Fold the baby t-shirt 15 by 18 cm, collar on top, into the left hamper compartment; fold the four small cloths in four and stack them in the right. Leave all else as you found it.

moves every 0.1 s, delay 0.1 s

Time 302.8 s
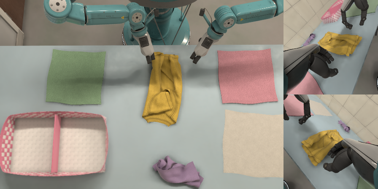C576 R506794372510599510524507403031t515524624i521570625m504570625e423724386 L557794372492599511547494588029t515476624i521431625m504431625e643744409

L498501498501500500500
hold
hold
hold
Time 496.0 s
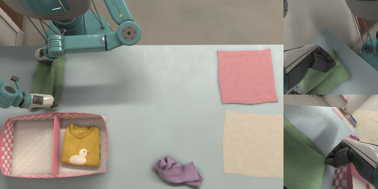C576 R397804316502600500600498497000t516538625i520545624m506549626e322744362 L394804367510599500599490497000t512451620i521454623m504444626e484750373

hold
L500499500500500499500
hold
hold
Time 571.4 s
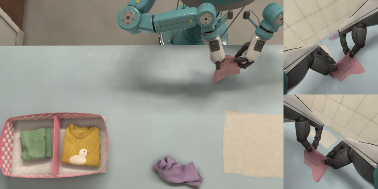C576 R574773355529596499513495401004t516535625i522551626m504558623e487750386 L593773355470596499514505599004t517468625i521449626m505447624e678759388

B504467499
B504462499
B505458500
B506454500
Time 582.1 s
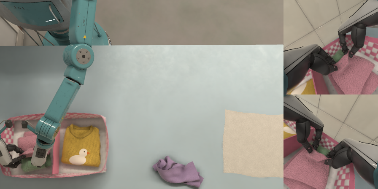C576 R373797261530595503512499401004t516536625i522552626m505558623e323747349 L391798261470595505516500599004t517468625i521449626m505447624e438746349

hold
L500500499
hold
R500499499 L500499499
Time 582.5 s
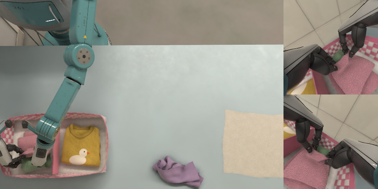C576 R373797261530595503512499401004t516536625i522552626m505558623e323747349 L391797261470595505516500599004t517468625i521449626m505447624e438746349

R500498498499499500500 L500498499499500500500
R501497497498499500500 L500497498497500500500
R501495496497499500500 L501496497496499500500
R502495495496498500500 L501495497496498500500
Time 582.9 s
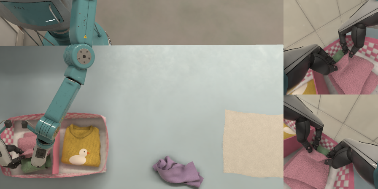C576 R373796260530595501512498401004t516536625i522552626m505558623e323746349 L391796260470595502516503599004t517468625i521449626m505447624e440747349

R501496495496498500500 L501496496496498500500
R501498495496498500500 L501498496496498500500
R502500494496498500500 L501500496496498500500
R502502494496498500500 L502503495496498500500t502466485
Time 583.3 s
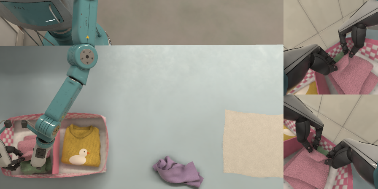C576 R373795258530595497515493401004t516536625i522552626m505558623e324746349 L392795258470595496513508599004t517467625i521449626m505447624e441748349

R502503493496498500500 L502504495496499500500
R502504494497498500500 L501504495496499500500
R502503496497499500500 L501503496497498500500
R500502497 L501502498
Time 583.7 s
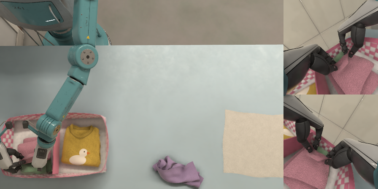C576 R374796255530595493518487403003t516537625i522552626m505558623e328745349 L392796256470595490510514599004t517467625i521449626m505446624e441749350

hold
hold
hold
R500501500
hold
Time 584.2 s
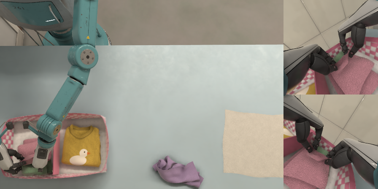C576 R374797255530595492518486403003t516537625i522552626m505558623e329745349 L393797256470595489510514599004t517467625i521449626m505446624e441750350

Ri496475487 Lt502467486m500508496
Rt501521491i498485493m500501500 Lt501477491i498513494m500501498
R500500500t499499498i499505499m500510501 L500501500500500499500t499497498i500494500m499489501
R500500500501499500500t498484500i500519499m499515502 L500500500501500499500t498512500i500484500m500481501
R500500500t498481500i499522500m499515502 Lt498516500i500480500m500482501
R501499500t499481500i498520498m500509501 L500499500501500500500t498517500i500480498m500488500
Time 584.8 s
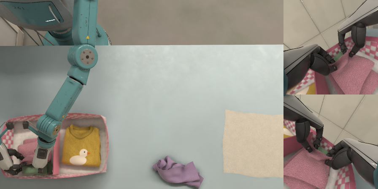C576 R374797255530595493519487403022t515529624i522564626m504569625e330745349 L393797256471595490510513599021t516471624i521438626m504432625e441749350

R500499500t500492500i498507499m500503500 L500499500t500509500i500490499m500496500
R500497499501500500500t500499500 L499497499501500500500t500505500i500497499
R500496499i500498500 L500496499i500501500m500501500
R501494500501500500500 L500494500501500500500t500501500
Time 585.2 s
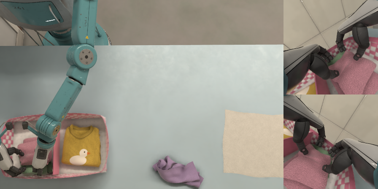C576 R374796255530595494519487403043t515517624i521576625m504575625e330744349 L392796256471595491510512599043t515483624i521424625m504425625e440748349

R500493500 L500493500t500498500
R500490500501500500500 L500491500t500497500
R499489501 L501490500501500500500
R498487502500501501500 L501487502e508494498
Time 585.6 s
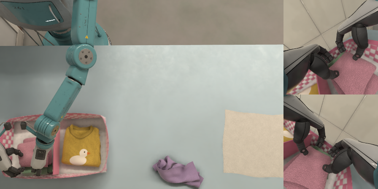C576 R374792255530595495519489402041t515519624i521575625m504575625e329742348 L393793256471595492510511599042t515482624i521425625m504426625e441747349

R497485504 L501484504500501499500
R496481508500502502500 L502481507500501498500
R495479510500502503500e474495499 L504479508500502497500
R494479511500503503500 L504478509500502497500
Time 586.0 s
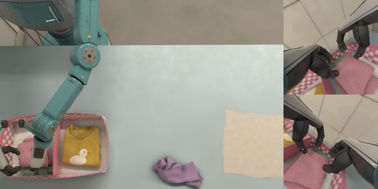C576 R373786257528596494517489402041t515519624i521575625m504575625e323743348 L393787257473596492510511599041t515481624i521425625m504426625e445745348

R494480511500503503500 L504480509500502497500
R495484509 L503484507500502497500
R496490506500501502500 L502490505
R498496503 L500495502
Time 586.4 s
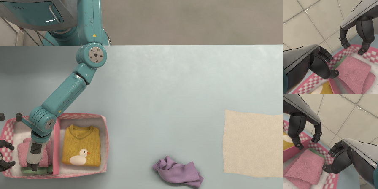C576 R370778261524597492514489402041t515519624i521575625m504575625e313740348 L395778261477597493514511598041t515481624i521425625m504426625e451744348

hold
R500500500 L500500500
hold
hold
hold
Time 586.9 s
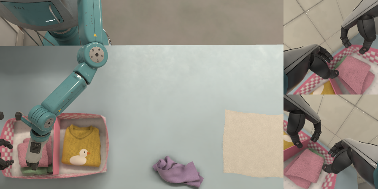C576 R370777262523597492514489402041t515519624i521575625m504575625e313740348 L395777261477597493514510598041t515481624i521425625m504426625e451744348

R501499500
R502499500
hold
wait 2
R501502500 L502499502500501499500
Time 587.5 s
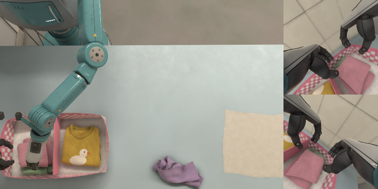C576 R370777262523597492514489402041t515519624i521575625m504575625e313740348 L395777261477597493514510598041t515481624i521425625m504426625e451744348

R502504500499499500500 L505497504
R505507500497498501500 L510495506500501499500
R506510500496497502500 L514494509500501499500
R508512500496497503500 L517494512500501499500
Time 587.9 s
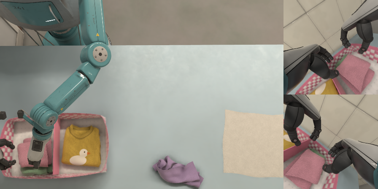C576 R372780261521597490516486402041t515519624i521575625m504575625e314741348 L399775264479597493516510598041t515481624i521425625m504426625e456744349

R509512499496498503500 L518494513501502498500
R509513499496499502500 L518495513
R509513500496499502500 L518497513501501498500
R509512500497499503500 L519499514501500498500e522500507
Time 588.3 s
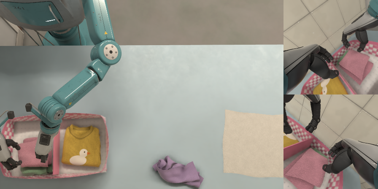C576 R376785261518597485519481404041t515519624i521575625m504575625e316744349 L407773270481598494518509598041t515481624i521425625m504426625e466746351

R511511499497500503500 L520500516501500497500
R512512499496501502500 L522501519501500497500
R511513500496501503500 L523502521502500497500
R511512500496501503500 L525503522502500497500
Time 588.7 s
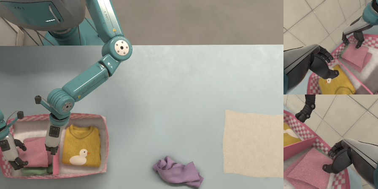C576 R380790261514597480520477405041t515519624i521575625m504575625e321747349 L416774278485599495518507598041t515481624i521425625m504426625e476747356

R510511499497501502500 L526503523502500497500
R509512500498501502500 L526504524502500496500
R506512500 L525503523502500496500
R504511500499500501500 L523504522503500497500
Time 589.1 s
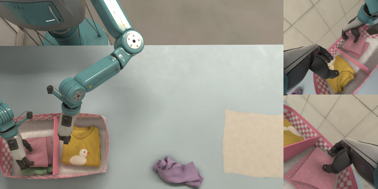C576 R384795260511597476519475405041t515519624i521575625m504575625e326749350 L428775288491600497518504598041t515481624i521425625m504426625e487748363

R501511500 L521504520503500497500
R501512500 L519503518502500497500
R501511500t500503500i500499500m500499500 L516502515501500498500
R501509500t501508499i500496500m500498500 L511502511501500499500
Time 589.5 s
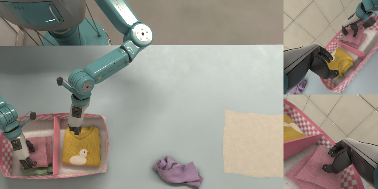C576 R384799260510597476520474405041t515519624i521575625m504575625e328750351 L435776295494600499518502598041t515481624i521425625m504426625e493747367

R500507500t501512498i500493499m500496499 L507502507501500499500
Rt501509498
Rt500504500i500497500m500497500
Rt500499501i500500501
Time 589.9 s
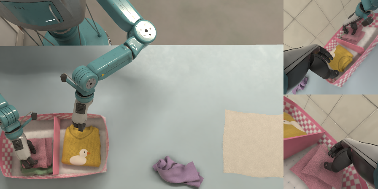C576 R385801260510596476520474405027t516528623i521569625m504572625e329751351 L438777297495600500518501598041t515481624i521425625m504426625e496747370

Rt500498501i500501501
Rm500498500
hold
Rt500498501
hold
Rt500497501
R500501500
Rm500498500
R500500501
R500500502
R500501503
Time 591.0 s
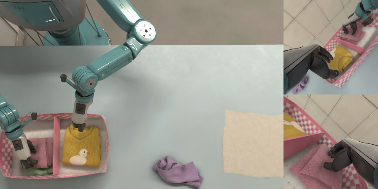C576 R385801261510596476520474405028t516527624i521570625m504570625e328751351 L438777297495600500518501598041t515481624i521425625m504426625e496747370

R499501504
R499501505
R498501507
R498501509
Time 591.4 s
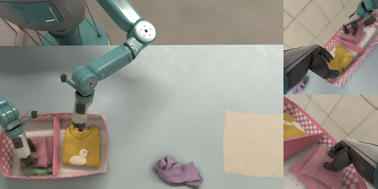C576 R384801263510596476520474405028t516527624i521570625m504570625e326752351 L438777297495600500518501598041t515481624i521425625m504426625e496747370

R498502510e487502501
R498502511e487502501 Le501496500
R498501511500500500500
R498501512
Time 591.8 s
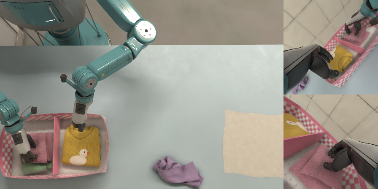C576 R384801267511596475520474405028t516527624i521570625m504570625e321754352 L438777297495600500518501598041t515481624i521425625m504426625e496746370

R497501511
R498502510
R498502510
R498501509
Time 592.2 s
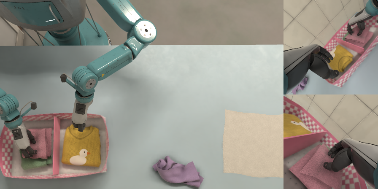C576 R383801271511596475520474406028t516527624i521570625m504570625e317755353 L438777297495600500518501598041t515481624i521425625m504426625e496746370

R498501507
R499502505
R499502504
hold
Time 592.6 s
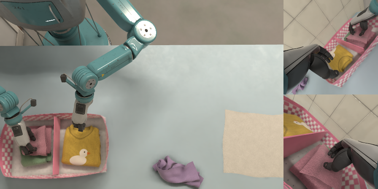C576 R383801274511596475519474405028t516527624i521570625m504570625e315756354 L438777297495600500518501598041t515481624i521425625m504426625e496746370

hold
hold
R500499500t499498500 L500500499t500495500i500504500m500505500
R500495500501500500500 L500500498
R500491500 L499500497i500504500
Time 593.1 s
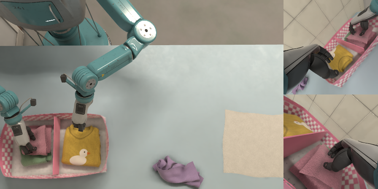C576 R383800274511597476519474405029t516526624i521570625m504570625e315756354 L438777297495600500518501598034t515478624i521428625m504429625e496746370

R500487499502500500500 L498500496t501497500m500501500
R500484499502500501500 L498500494500499499500t501489498i500507499m500503499
R500482499502500501500 L498500493t500499500i500501500m500501500
R500483499502500501500 L498500492499499499500t500493498i500505499m500503499
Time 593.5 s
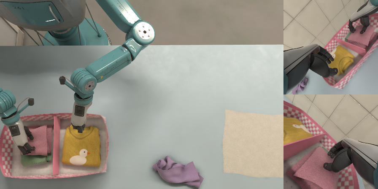C576 R383795274510597478520477405029t515525624i521570625m504569625e315753353 L437777295496600500518500598024t516472624i521433625m504432625e495746369

R500484499503500501500 L497500491t499505501i500498501m500499501
R501486501503500500500e501488495 L496500491i500498501
R502486503503501501500 L497501491500499499500t500505501
R504486507504503502500 L497501491499499498500m500499500
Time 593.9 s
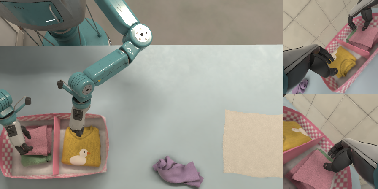C576 R383787274509598483519481404029t515525624i521570625m504569625e315748350 L436777291497600500516501599029t515475624i521431626m504431626e491746365

R506486510505504502500 L497500490
R506486511505504502500 L497499490
R506486512505505502500 L497500491499499499500
R507487514505505503500 L497500492
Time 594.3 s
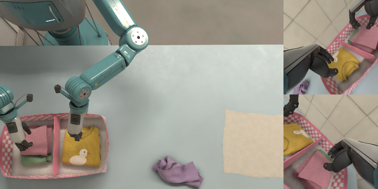C576 R385781279505599489513489402029t515525624i521570625m504569625e318744349 L435777287499600499515502599029t515475624i521431626m504431625e488746363

R507488514505505503500 L497500493
R506490512505505502500 L499500494
R505492510504504502500 L499500495
R504494507503503501500 L498500496499499499500
